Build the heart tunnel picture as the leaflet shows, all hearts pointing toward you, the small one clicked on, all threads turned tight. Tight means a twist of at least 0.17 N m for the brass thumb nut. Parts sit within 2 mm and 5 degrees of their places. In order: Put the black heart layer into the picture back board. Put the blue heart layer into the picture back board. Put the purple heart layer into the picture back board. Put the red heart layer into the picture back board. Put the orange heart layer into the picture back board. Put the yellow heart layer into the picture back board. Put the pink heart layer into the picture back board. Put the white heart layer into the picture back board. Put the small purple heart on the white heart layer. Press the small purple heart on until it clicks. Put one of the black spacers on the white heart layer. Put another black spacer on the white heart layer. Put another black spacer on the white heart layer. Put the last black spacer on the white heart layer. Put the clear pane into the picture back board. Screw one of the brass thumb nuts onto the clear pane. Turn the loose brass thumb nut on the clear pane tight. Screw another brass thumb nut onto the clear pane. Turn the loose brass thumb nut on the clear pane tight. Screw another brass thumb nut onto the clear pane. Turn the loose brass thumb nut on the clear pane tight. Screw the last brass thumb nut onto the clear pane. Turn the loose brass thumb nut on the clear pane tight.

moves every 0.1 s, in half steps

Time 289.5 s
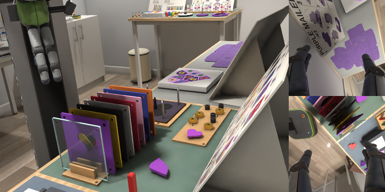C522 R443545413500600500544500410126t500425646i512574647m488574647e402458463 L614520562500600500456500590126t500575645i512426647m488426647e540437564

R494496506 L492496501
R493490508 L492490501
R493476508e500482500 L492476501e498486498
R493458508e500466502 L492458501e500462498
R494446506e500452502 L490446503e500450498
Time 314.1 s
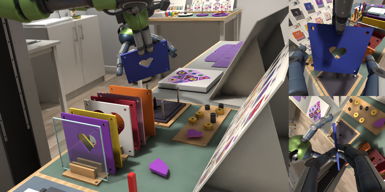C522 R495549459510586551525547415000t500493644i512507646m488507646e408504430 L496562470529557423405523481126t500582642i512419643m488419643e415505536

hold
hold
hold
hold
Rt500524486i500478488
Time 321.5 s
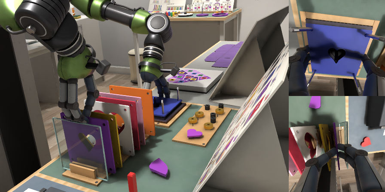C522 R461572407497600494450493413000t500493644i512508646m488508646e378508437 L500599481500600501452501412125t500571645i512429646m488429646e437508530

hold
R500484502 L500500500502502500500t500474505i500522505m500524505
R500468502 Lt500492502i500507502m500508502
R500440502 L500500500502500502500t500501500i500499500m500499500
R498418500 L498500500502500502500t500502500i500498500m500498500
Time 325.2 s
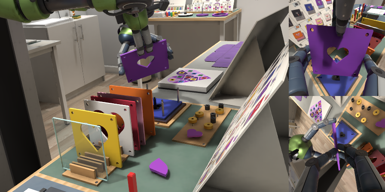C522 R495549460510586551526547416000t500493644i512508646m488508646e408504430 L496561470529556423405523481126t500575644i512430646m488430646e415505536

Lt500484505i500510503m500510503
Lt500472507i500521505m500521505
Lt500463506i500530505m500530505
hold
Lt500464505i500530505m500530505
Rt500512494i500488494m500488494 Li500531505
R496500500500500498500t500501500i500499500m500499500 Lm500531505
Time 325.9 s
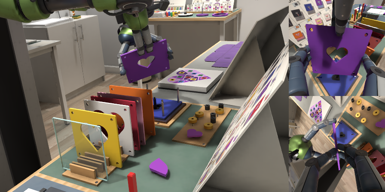C522 R495549460510586551526547416000t500492645i512508646m488508646e408504430 L496562470529556423405523481125t500572645i512430646m488430646e415505536

Rt500499500i500501500m500501500
R496500500500502498500t500498500i500502500m500502500
R496492496 L497502510500498500500
R495480490500500500500 L496512528502496502500
R490474475496506504500 L496522538507488510500
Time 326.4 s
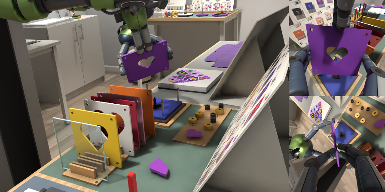C522 R494547459511585551526547415003t500490645i512510646m488510646e407504430 L496563473530557423405523480125t500572645i512430646m488430646e414505535

R478478461487516509500 L498528534519474521500
R467492452479528513500t500499500i500501500 L503528522528462532500
R459508447473536516500t500498500m500501500 L505528512536454536500
R457522447469542518500 L505528508537452540500
R457528449467544518500i500501500 L505528508537452540500
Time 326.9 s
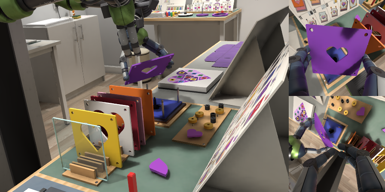C522 R488548448511594533501533406006t500488645i512511646m488511646e399506431 L497570477532579447410507456125t500572645i512430646m488430646e413505537

R457532451467544520500 L507528508535452540500
R457532449467544518500 L507528508535452540500
R457532449467546518500 L508530507535452540500
R457532449467546518500 L510530507537452540500
R459536453469544518500 L507530508537452540500
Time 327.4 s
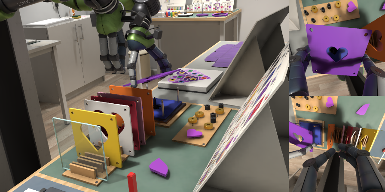C522 R479555437504600507467508406006t500488645i512511646m488511646e387508433 L499577480519596480430499429125t500572645i512430646m488430646e421506537

R461542455471540518500 L507528508536452538500
R470544464475532514500 L508530507532458534500
R481544479 L506536504522468525500
R491534489492508503500 L504532504513482515500
R494522498 L500520502506492506500
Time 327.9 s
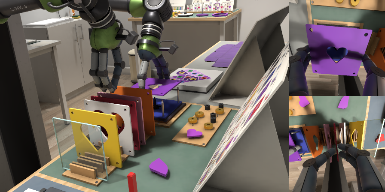C522 R474564431496600494451493413006t500488645i512511646m488511646e383508434 L500584481501600501450501414125t500572645i512430646m488430646e432508533

Lt500466505m500532505
hold
hold
hold
R500514500 L498512502
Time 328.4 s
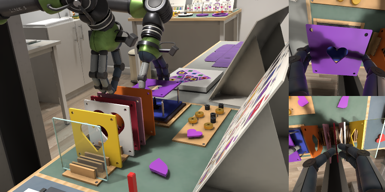C522 R474564431496600494451493413006t500488645i512511646m488511646e382508434 L500584481501600501450501413125t500572645i512430646m488430646e433508532

R500528500 L498522502500500502500
R498538500 L498532500
R498538500 L500532500
R498526500 L498524500
R498512500500502498500
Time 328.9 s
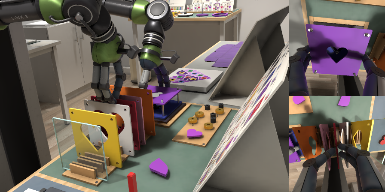C522 R474571431496600494451493413006t500488645i512511646m488511646e383508434 L500590481500600501450501413125t500572645i512430646m488430646e435508531

hold
hold
R498500500500500500500
R498500500
Rt500504500i500496500m500496500 L500508500
L500524500
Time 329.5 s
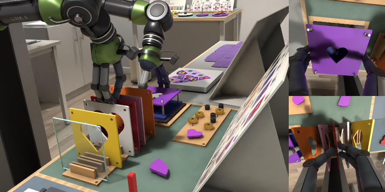C522 R474572431497600494450493413005t500489645i512511646m488510646e383508434 L500591481500600501450501413125t500572645i512430646m488430646e435508531

Ri500496500m500496500 L498540500
Rt500499500i500499500m500499500 L498548502
Rt500510495i500493496m500492496 L498542500
Rt500520489i500485492m500484492
Rt500527484i500479489m500479489
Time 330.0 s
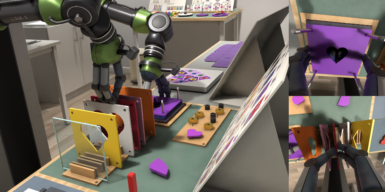C522 R474572431497600494450493413000t500492644i512507646m488508646e383508434 L500599481500600501450501413125t500572645i512430646m488430646e438508530

Rt500525485i500480490
L498500502
hold
hold
hold
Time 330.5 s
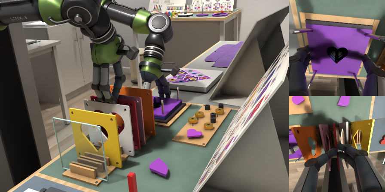C522 R474572431497600494450493413000t500493644i512507646m488507646e383508434 L500599481500600501450501413125t500572645i512430646m488430646e438508530

Lt500479505i500521504m500521504
R498498502 L498500500502500500500t500495502i500505502m500505502
L498500500502500502500t500501500i500499500m500499500
Lt500502500i500497500m500497500
Lt500502500i500497500m500497500
L500496500t500504499i500496499m500495499
